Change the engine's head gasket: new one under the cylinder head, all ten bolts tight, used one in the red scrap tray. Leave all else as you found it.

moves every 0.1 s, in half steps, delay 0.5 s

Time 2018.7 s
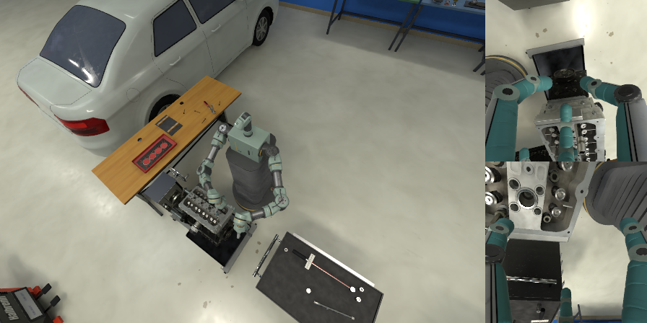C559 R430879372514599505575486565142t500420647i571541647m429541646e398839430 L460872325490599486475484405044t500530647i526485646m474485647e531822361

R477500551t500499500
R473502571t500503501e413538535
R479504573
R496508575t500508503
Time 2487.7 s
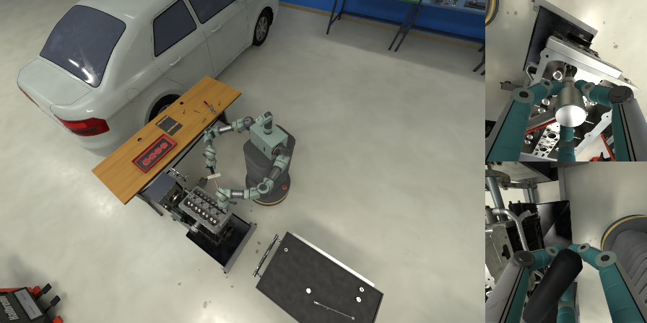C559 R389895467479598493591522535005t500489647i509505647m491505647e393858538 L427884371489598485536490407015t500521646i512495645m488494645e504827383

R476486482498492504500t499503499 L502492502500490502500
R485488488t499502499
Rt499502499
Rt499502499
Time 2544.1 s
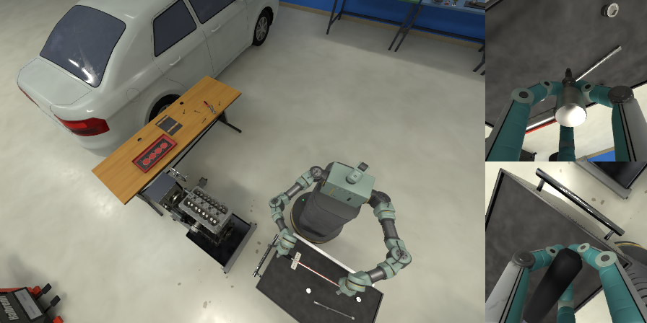C559 R526879290481597482550525583004t500490646i509505647m491505647e527850365 L614873237497598482586494449015t500521646i512495645m488494645e680818278

Rt498506497m503492497 Lt502466478 B501503501
Rt498506497 Lt502466478 B501504501
Rt498506497 Lt502466478 B501506502
Rt498506498 Lt502466478 B501507502
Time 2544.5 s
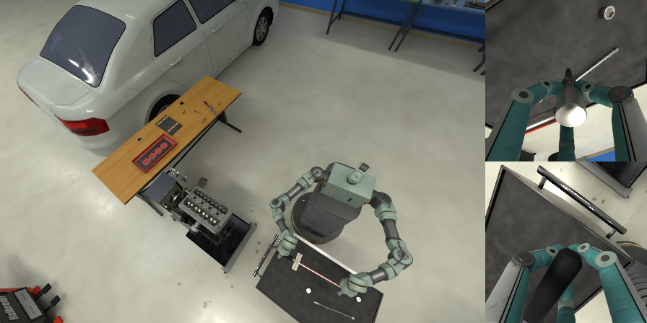C559 R527879289481597482550525583004t500490646i509505647m491505646e528850364 L615873237497598482586494449015t500521646i512495645m488494645e682818277

Rt498506498 Lt502466478 B502508503
Rt498506498 Lt502466478 B502509503
Rt498507497 Lt502466478 B501510504
Rt498507497m503493498 Lt502466478 B501510503
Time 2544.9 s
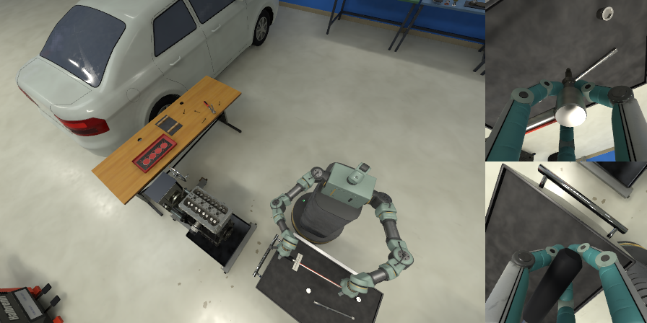C559 R528879288482597482549525583004t500490646i509505647m491505646e530850363 L616873236497598482586494450015t500521646i512495645m488494645e684818276

Rt498507497 Lt502466478 B502511504
Rt498507497 Lt502466478 B502511504
Rt498507497 Lt502466478 B502512504
Rt498507497m504492497 Lt502466478 B502511504
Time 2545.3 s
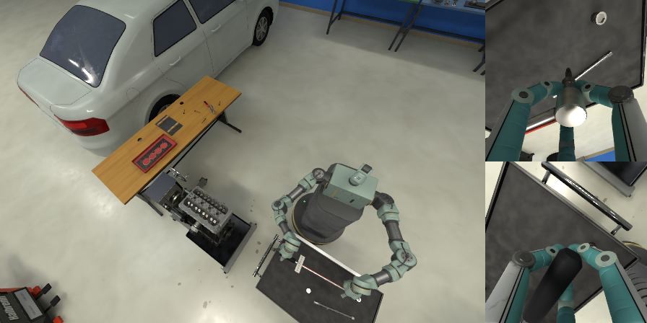C559 R531879285482597482549525584004t500490647i509505647m491505646e532850360 L620873234497598482587494450015t500521646i512495645m488494645e686818275

Rt498506497 Lt502466478 B502511504
Rt498506497 Lt502466478 B501511504
Rt498506497 Lt502466478 B501511503
Rt498506497 Lt502466478 B501510503
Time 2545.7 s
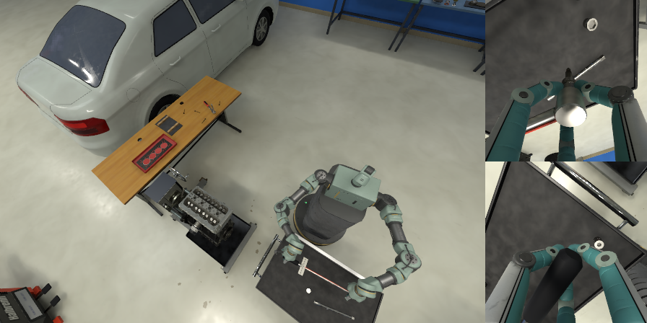C559 R536879281482597482548525584005t500490647i509505647m491506647e537850355 L626873230497598482587494451015t500521646i512495645m488494645e692818272

Rt498506497m504491496 Lt502466478 B502508503
Rt498506497 Lt502466478 B502508503
Rt498506497 Lt502466478 B501507503
Rt498506497 Lt502466478 B500506502
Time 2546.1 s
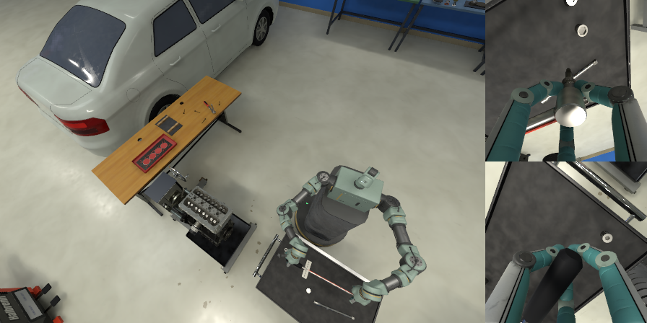C559 R540879277482597482547525585005t500490647i509505647m491506647e540850352 L630873227497598482588494452015t500521646i512495645m488494645e696818270

Rt498506497 Lt502466478 B501504501
Rt498506497 Lt502466478m524524477
Rt498506497 Lt502466478
Rt498506497 Lt502466478 B500501501
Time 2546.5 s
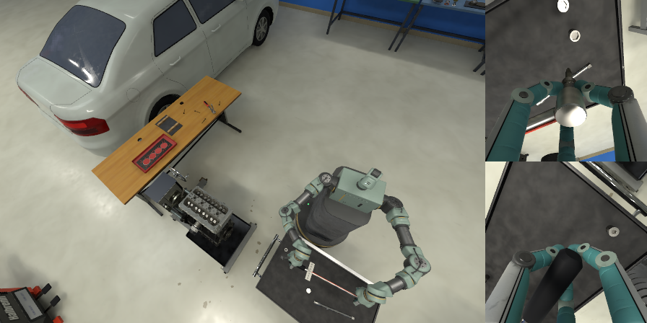C559 R545879274482597481546525585004t500490647i509505647m491505646e543850349 L635873225497598482588494453015t500521646i512495645m488494645e700818268

Rt498506497 Lt502466478 B500502501
Rt498506497 Lt502466478 B500503501
Rt498506497 Lt502466478 B500505502
Rt498506497 Lt502466478 B501506502
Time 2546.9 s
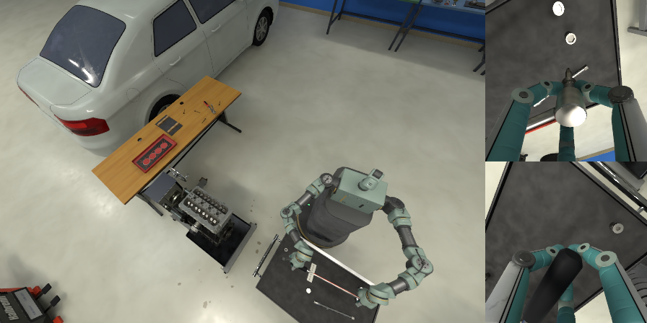C559 R547879273482597481546525585004t500490646i509505647m491505646e545850347 L637873224497598482588494453015t500521646i512495645m488494645e702818267

Rt498506497m503492498 Lt502466478 B501508503
Rt498506497 Lt502466478 B502508503
Rt498506498 Lt502466478 B502510503
Rt498506497 Lt502466478 B502510503
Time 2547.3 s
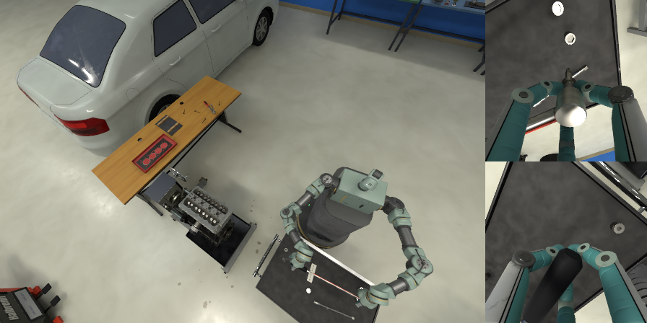C559 R547879272482597481546525585004t500490646i509505647m491505646e545850347 L637873224498598482588494453015t500521646i512495645m488494645e702818267

Rt498506497 Lt502466478 B501511504
Rt498506497 Lt502466478 B501511504
Rt498506497m503491496 Lt502466478 B502511504
Rt498506497 Lt502466478 B502511504
